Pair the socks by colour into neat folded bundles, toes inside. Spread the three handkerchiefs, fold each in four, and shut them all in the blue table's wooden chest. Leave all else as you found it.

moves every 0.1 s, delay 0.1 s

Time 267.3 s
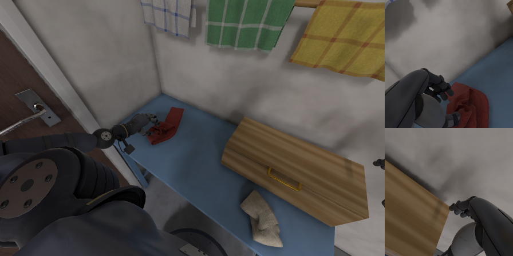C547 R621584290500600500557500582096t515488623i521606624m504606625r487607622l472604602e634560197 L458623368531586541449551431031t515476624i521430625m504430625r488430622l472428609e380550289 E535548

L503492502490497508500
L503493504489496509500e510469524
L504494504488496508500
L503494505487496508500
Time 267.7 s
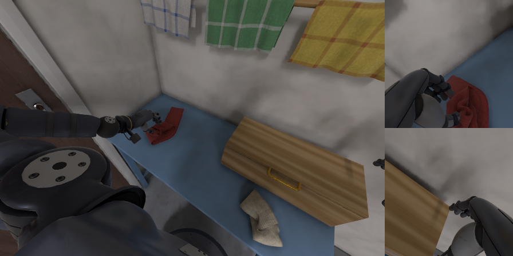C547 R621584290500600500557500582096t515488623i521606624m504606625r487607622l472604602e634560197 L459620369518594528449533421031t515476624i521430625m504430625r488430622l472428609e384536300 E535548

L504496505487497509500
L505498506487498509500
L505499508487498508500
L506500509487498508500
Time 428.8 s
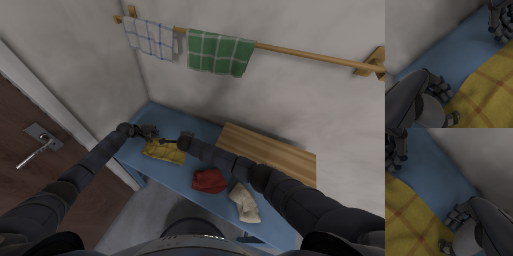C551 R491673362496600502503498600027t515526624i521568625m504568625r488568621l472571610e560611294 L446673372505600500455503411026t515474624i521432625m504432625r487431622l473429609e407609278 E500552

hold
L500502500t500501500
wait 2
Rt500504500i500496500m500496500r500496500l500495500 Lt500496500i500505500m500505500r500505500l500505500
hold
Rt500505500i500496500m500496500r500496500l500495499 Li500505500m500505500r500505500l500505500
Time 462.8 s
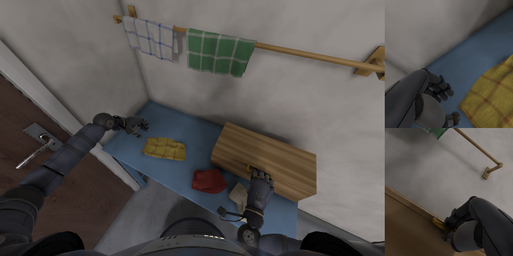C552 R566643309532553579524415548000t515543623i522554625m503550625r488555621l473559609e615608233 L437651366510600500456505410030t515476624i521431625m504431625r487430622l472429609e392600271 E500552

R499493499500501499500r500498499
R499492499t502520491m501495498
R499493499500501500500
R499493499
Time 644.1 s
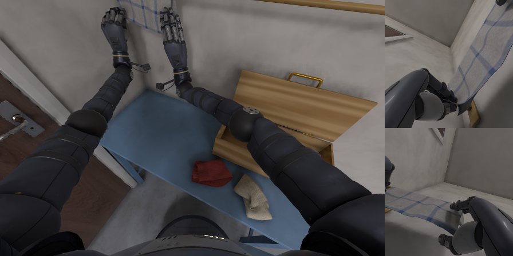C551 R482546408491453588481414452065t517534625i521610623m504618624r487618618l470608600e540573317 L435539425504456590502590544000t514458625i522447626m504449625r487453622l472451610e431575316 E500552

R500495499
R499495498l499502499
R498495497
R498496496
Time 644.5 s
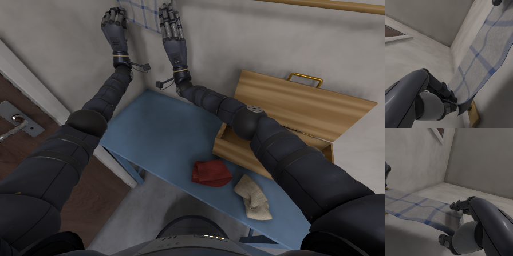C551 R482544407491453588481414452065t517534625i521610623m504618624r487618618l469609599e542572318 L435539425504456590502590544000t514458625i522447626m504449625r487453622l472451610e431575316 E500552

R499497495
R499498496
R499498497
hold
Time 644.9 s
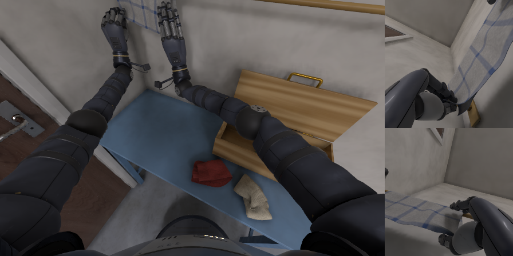C551 R481543406491453588481414452065t517534625i521610623m504618624r487618618l469610599e545572318 L435539425504456590502590544000t514458625i522447626m504449625r487453622l472451610e431575316 E500552

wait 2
Ri500501500m500493502r500494503l501498502
Ri501494503m499493502l499495504
Ri502493503m499493502r498493503l498495504
Ri503493503m498493502r497493502l498494503
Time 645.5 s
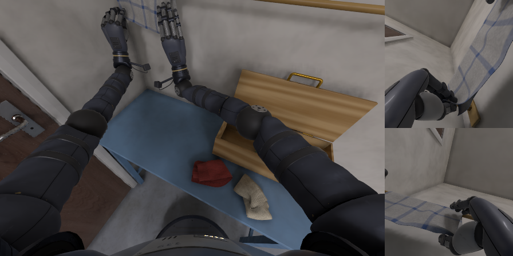C551 R481543406491453588481414452060t517534625i522607624m504612625r487613620l469606601e545572318 L435539425504456590502590544000t514458625i522447626m504449625r487453622l472451610e431575316 E500552

Ri502493502m499493501r497493502l498494503
Ri500493502m499493501r498493502l498494503
Ri499493502m500493501r499493502l498494503
Ri499493502m500493501r500493502l499494502
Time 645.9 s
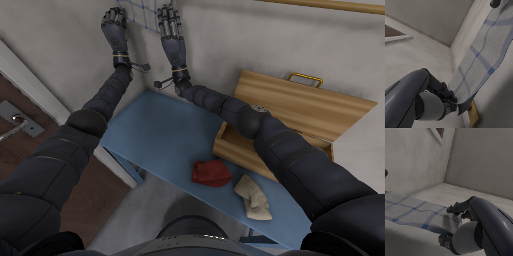C551 R481543406491453588481414452050t517534625i524596627m502604627r483604623l467596607e545572318 L435539425504456590502590544000t514458625i522447626m504449625r487453622l472451610e431575316 E500552

Rm500493501r501493501l499494502
Rt500499500i500493501m500493501r501493501l499494502
Ri500493501m500493500r501493501l499494502
Ri500493501m500493500r501493501l499494502
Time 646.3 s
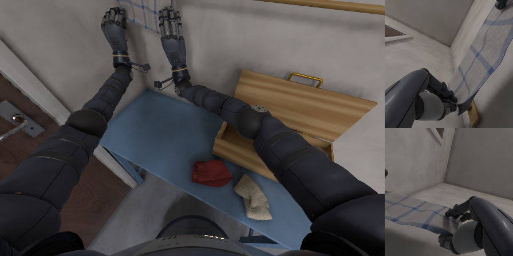C551 R481543406491453588481414452041t517534625i523586629m502595628r484595624l466588610e545572318 L435539425504456590502590544000t514458625i522447626m504449625r487453622l472451610e431575316 E500552

Ri499493501m500493500r501493501l500494501
Rt500501499i499493500m501493499r500493500l501494501
Rm501493499r500493500l502494501
Rt498502500i499519496m501494497r503510496l507502498
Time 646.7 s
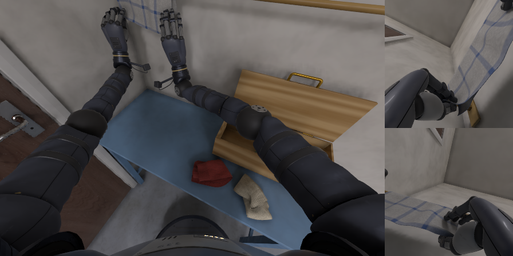C551 R481543406491453588481414452031t517534624i522575629m503585628r485586625l466580611e545572318 L435539425504456590502590544000t514458625i522447626m504449625r487453622l472451610e431575316 E500552

Rt498501500i499514496m501492498r503509496
Ri499506496m501493498r502505497
Rt499503500i500506498m500495500r501498499l501499499
Ri500498499m500495500r500495500l500496500
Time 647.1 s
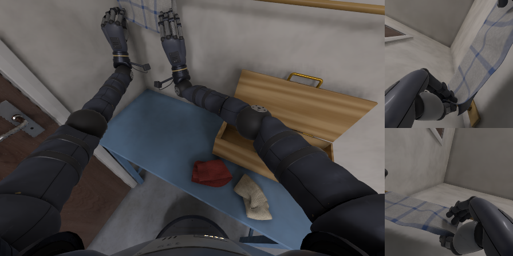C551 R481543406491453588481414452031t515535624i521586626m504576625r487592622l473582609e545572318 L435539425504456590502590544000t514458625i522447626m504449625r487453622l472451610e431575316 E500552

Ri500496500m500495500r500495500l500496500
Rt500503500i500496500m500495500r500495500l500496500
Rt500503500i500495500m500495500r500495500l500496500
Rt500503500i500495500m500495500r500495500l500496500
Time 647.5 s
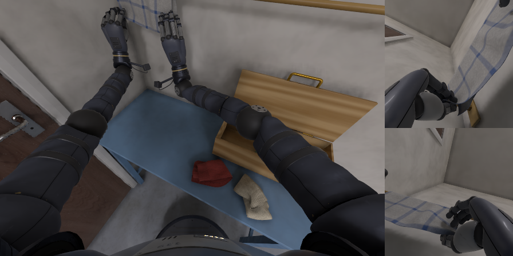C551 R481543406491453588481414452024t515539625i521584626m504571625r487586622l473577609e545572318 L435539425504456590502590544000t514458625i522447626m504449625r487453622l472451610e431575316 E500552

Rt500503500m500495500r500495500l500496500
Rt500505500i500495500m500495500r500495500l500496500
Rt500505500i500495500m500495500r500495500l500495500
Rt500504500i500495500m500495500r500495500l500495500
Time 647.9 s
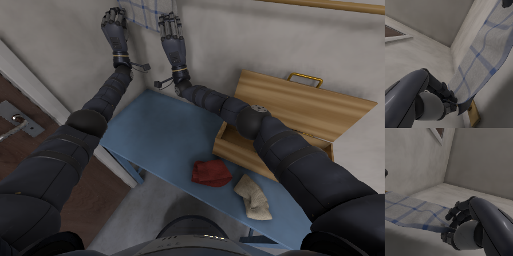C551 R481543406491453588481414452013t515543625i521578625m504564625r487580622l473572609e545572318 L435539425504456590502590544000t514458625i522447626m504449625r487453622l472451610e431575316 E500552

Rt500503500i500495500m500495500r500495500l500495500
Ri500495500m500495500r500495500l500495500
Ri500495500m500495500r500495500l500495500
Ri500495500m500495500r500495500l500495500
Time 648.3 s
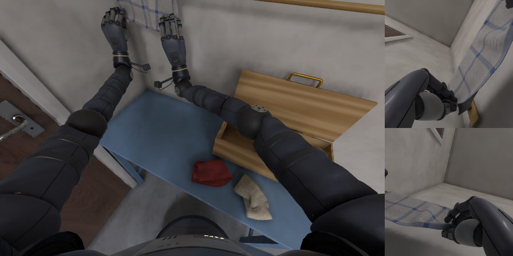C551 R481543406491453588481414452004t515546625i521571626m504558626r488574622l473565609e545572318 L435539425504456590502590544000t514458625i522447626m504449625r487453622l472451610e431575316 E500552

Ri500494500m500494500r500495500l500494500
Ri500494500m500494500r500495500l500494500
Ri500494500m500493499r500495500l500494500
Ri500494500m500492499r500495500l500494500
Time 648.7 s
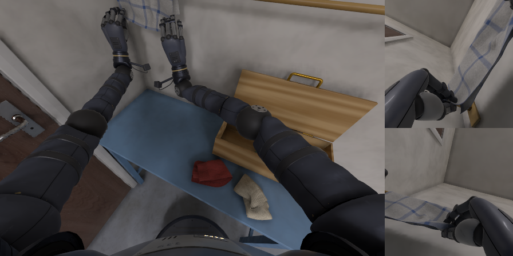C551 R481543406491453588481414452000t516545625i521564626m504554627r488567622l472558609e545572318 L435539425504456590502590544000t514458625i522447626m504449625r487453622l472451610e431575316 E500552

Ri500494500r500495500l500494500
Rt499503499i500494500r500495500l500494500
Ri500493500r500495500l500495500
Ri500492499r500495500
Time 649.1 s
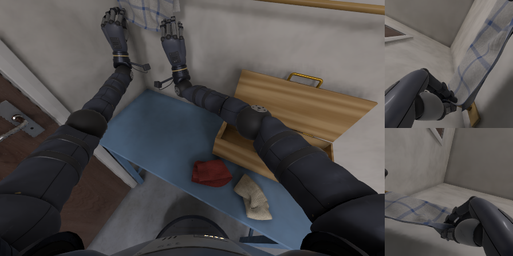C551 R481543406491453588481414452000t516543626i521559626m503549627r488561622l472551610e545572318 L435539425504456590502590544000t514458625i522447626m504449625r487453622l472451610e431575316 E500552

Ri500491499r500495500
Ri500491498r500495500
Ri500491497r500495500
Rt500512497i499493498m501496498r500491500
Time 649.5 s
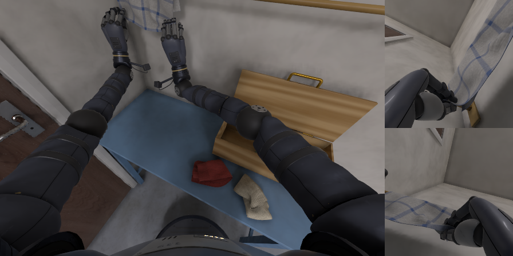C551 R481543406491453588481414452000t516541626i521554627m503549627r487555622l472549610e545572318 L435539425504456590502590544000t514458625i522447626m504449625r487453622l472451610e431575316 E500552

Rt500518494i499491497m501495497
Rt501522492i499489495m501494496
hold
Ri498488495
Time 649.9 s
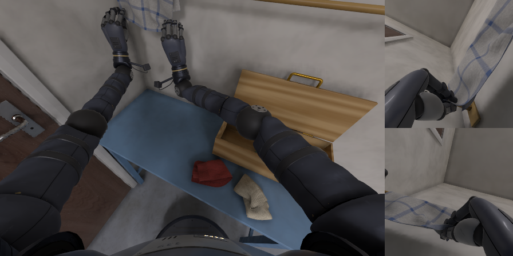C551 R481543406491453588481414452000t517543626i522555627m504548626r487547622l472549610e545572318 L435539425504456590502590544000t514458625i522447626m504449625r487453622l472451610e431575316 E500552

hold
hold
hold
hold
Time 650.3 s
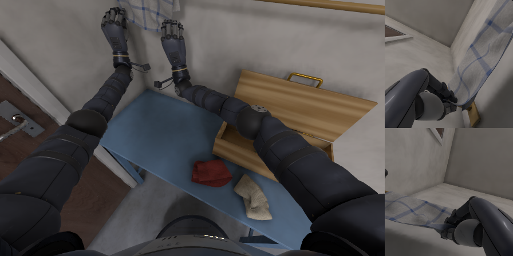C551 R481543406491453588481414452000t516543626i521556627m504548626r487547622l472549610e545572318 L435539425504456590502590544000t514458625i522447626m504449625r487453622l472451610e431575316 E500552

R499500496 L499501496500502500500
R499501492499500501500 L498502491499504500500
R499502489498500502500 L496503486499506501500
R498502486498500502500 L495504482499507502500
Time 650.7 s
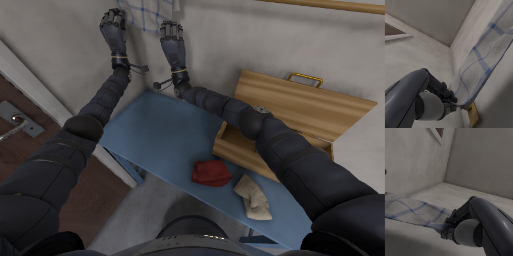C551 R480543403491454589482413454000t516543626i521556627m504548626r487547622l472549610e548574318 L435540422510457590504590543000t514458625i522447626m504449625r487453622l472451610e424580312 E500552

R499502485498500502500 L496505481498508502500
R500502485498500502500 L497505481498508501500
R500502486498500502500 L497504481498507501500
R500503486497500502500 L497505481498506502500
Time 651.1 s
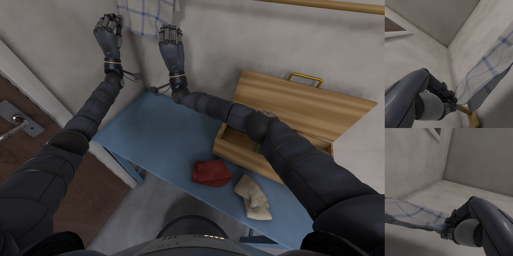C551 R480545396493457590485411457000t516543626i521556627m504548626r487547622l472549610e553578318 L433542414521460589507592539000t514458625i522447626m504449625r487453622l472451610e413587304 E500552

R500503485497500502500 L498505481498506502500
R501503485497500502500 L499505482498506502500
R501503485497500503500 L499505482497506502500e479502483
R502503486496500503500 L499505482497506501500e479501483
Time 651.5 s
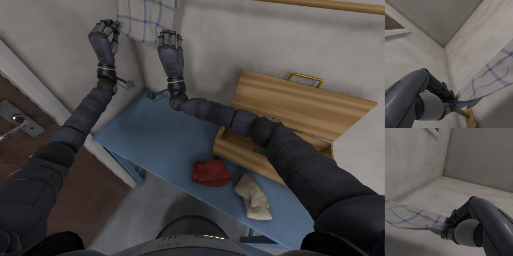C551 R481546390494462592488409461000t516543626i521556627m504548626r487547622l472549610e557582316 L433545405530465589507593535000t514458625i522447626m504449625r487453622l472451610e404590296 E500552

R501503485496500502500 L499505482497506501500
R502502485496501502500 L499506482497506502500
R503503486495501502500 L499505481497505502500
R502503486495500502500 L500505482497505502500
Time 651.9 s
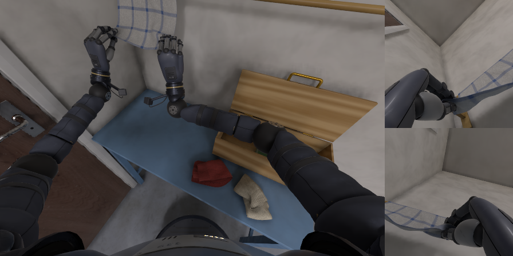C551 R481548383496469595491406468000t516543625i521556627m504548626r487547622l472549610e561586314 L433547397538470588508595529000t514458625i522447626m504449625r487453622l472451610e396591288 E500552

R502502489495500502500e505504497 L501504486498504502500
R502502492 L501503490498503501500m500505498
R501501496499500501500 L500502495
hold
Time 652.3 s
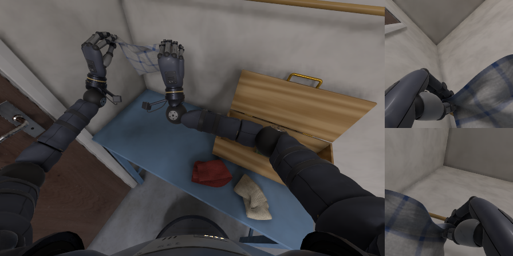C551 R482549380497473596493404473000t516543625i521556627m504548626r487547622l472549610e562588313 L433549393542473587507596526000t514458625i522448626m504449626r487453622l472451610e392591284 E500552

L500500500
R500500500
hold
hold
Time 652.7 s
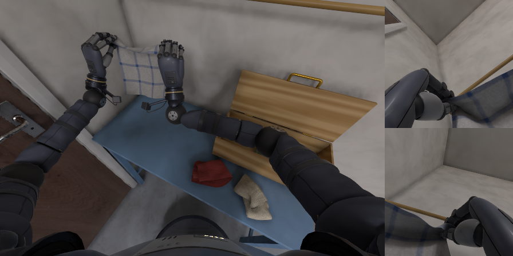C551 R482549380497473596493404473000t516543625i521556627m504548626r487547622l472549610e562588313 L433549393542473586508596526000t514458625i522448626m504449626r487453622l472451610e392591284 E500552

hold
hold
hold
hold
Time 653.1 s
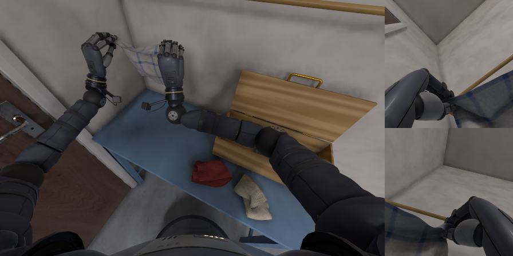C551 R482549380497473596493404473000t516543625i521556627m504548626r487547622l472549610e562588313 L433549393542473587508596526000t514458625i522448626m504449626r487453622l472451610e392591284 E500552

hold
hold
hold
R500501500 L500500500
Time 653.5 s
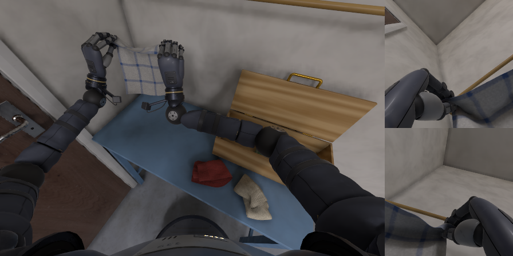C551 R482549380497473596493404473000t516543625i521556627m504548626r487547622l472549610e562588313 L433549393542473587508596526000t514458625i522448626m504449626r487453622l472451610e392591284 E500552

Re500497499 Le501497500
Re499494499 Le501494500
Re499492498 Le502492499
Re499491497 Le503490499
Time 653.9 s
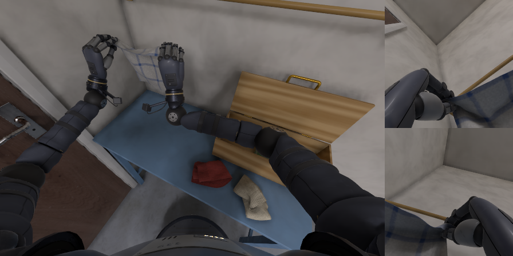C551 R482552380497473596493404473000t516543625i521556627m504548626r487547622l472549610e562589313 L433552393542473587508596526000t514458625i522448626m504449626r487453622l472451610e392592284 E500552

Re498490496 L500501500e504488500
Re498489496 Le504487500
Re497488496 Le504486500
Re497487496 Le505486500
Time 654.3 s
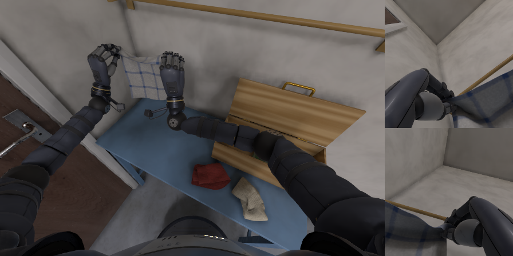C551 R482559380497473596493404473000t516543625i521556627m504548626r487547622l472549610e561592311 L433559393542473586508596526000t514458625i522448626m504449626r487453622l472451610e394594283 E500552

Re497486496 Le505486500
Re496487496 Le505486501
Re496487496 Le505486501
R500500500e496488496 L500499500e505487501
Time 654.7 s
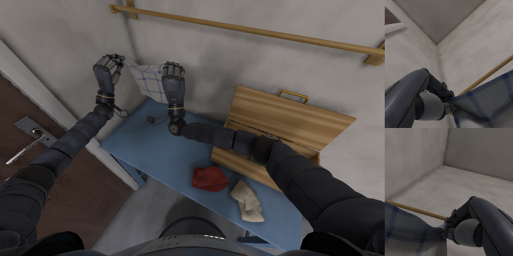C551 R482569380497473596493404473000t516543625i521556627m504548626r487547622l472549610e559594309 L433569393542473586508596526000t514458625i522448626m504449626r487453622l472451610e397596284 E500552

Re497491497 Le504490501
Re498493498 Le503493501
R500499500
Re499497499 L500499500e501497500
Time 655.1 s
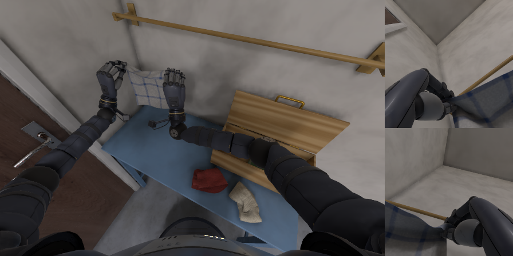C551 R482573380497473596493404473000t516543625i521556627m504548626r487547622l472549610e558596308 L433574393542473586508596526000t514458625i522448626m504449626r487453622l472451610e398597284 E500552

hold
hold
hold
hold
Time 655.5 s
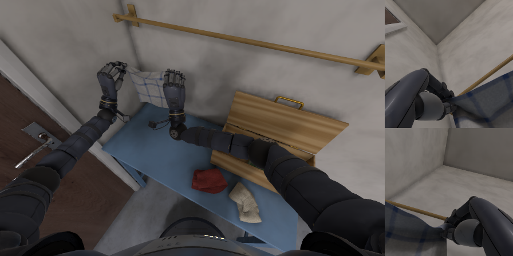C551 R482574380497473596493404473000t516543625i521556627m504548626r487547622l472549610e558596308 L433574393542473586507596526000t514458625i522448626m504449626r487453622l472451610e398597284 E500552

hold
hold
hold
hold
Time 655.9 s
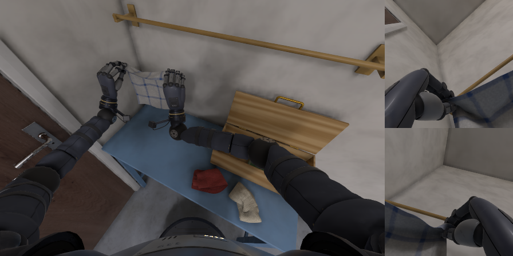C551 R482574380497473596493404473000t516543625i521556627m504548626r487547622l472549610e558596308 L433574393542473586508596526000t514458625i522448626m504449626r487453622l472451610e398597284 E500552

hold
hold
hold
hold
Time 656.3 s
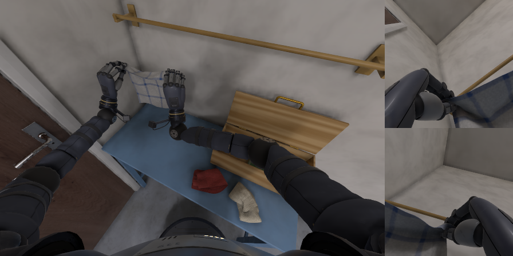C551 R482574380497473596493404473000t516543625i521556627m504548626r487547622l472549610e558596308 L433574393542473586508596526000t514458625i522448626m504449626r487453622l472451610e398597284 E500552

R503502500497500501500 L503502500498500501500
R506504500494500501500 L506504501495500502500
R510505500491499502500 L508506501491500503500
R512506501489499503500 L511506501489500503500
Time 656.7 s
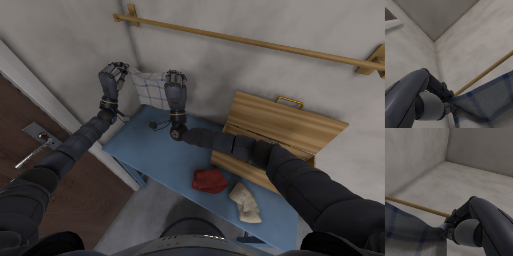C551 R484576380496481598495402481000t516543625i521556627m504548626r487547622l472549610e562597307 L435576393543481588505598519000t514458625i522447626m504449626r487453622l472451610e397597282 E500552

R513508501488499503500 L512507502488500503500
R513508502487500503500 L511509503488500504500
R512509503487500503500 L511509502488500504500
R511509503488500503500 L510509502488500504500
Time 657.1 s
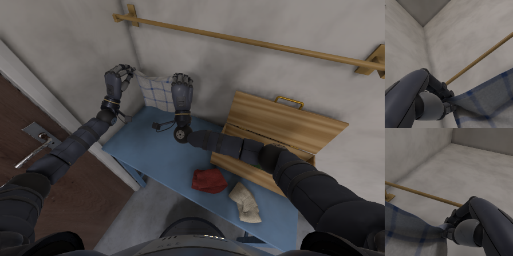C551 R490581381496501600500400501000t516544625i521556627m504548626r487547622l472549610e568600304 L441581394543500590500600500000t514458625i522447626m504449626r487453622l472451610e394597279 E500552

R510509503489501503500 L509509503488500503500
R510509503488501503500 L509509504488500503500
R509510503488502503500 L509509504488500503500
R509510504488502503500e503502498 L509509504488500503500
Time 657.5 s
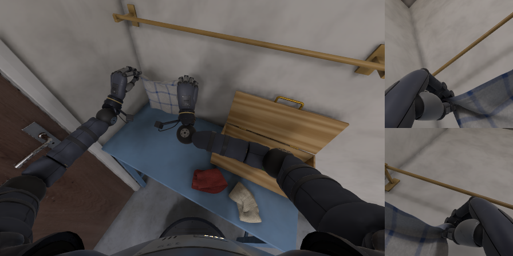C551 R494586383498519598504402519000t516544625i521556627m504548626r487547622l472549610e570602302 L445586396543519588495598482000t514457625i522447626m504449626r487453622l472451610e392597277 E500552

R508510504488502503500e503501499 L509510504488501503500
R509510504488503503500e501502498 L509511504488501503500
R508512504487503502500 L509511504488500504500
R508512505487503502500 L508512505488500504500
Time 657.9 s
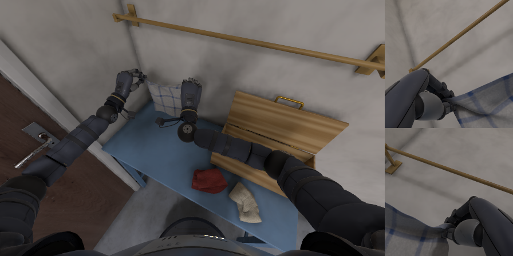C551 R498591384500537593509408537000t516544625i521557627m504548626r487547622l472549610e571603301 L449591398542537583490593464000t514457625i522447626m504449626r487453622l472451610e393597277 E500552

R508512506488502503500 L508512506488501503500
R508512506488502503500 L508512507487500503500
R509513508487502502500 L509513508487500503500
R509514509487501503500 L509515509487500503500
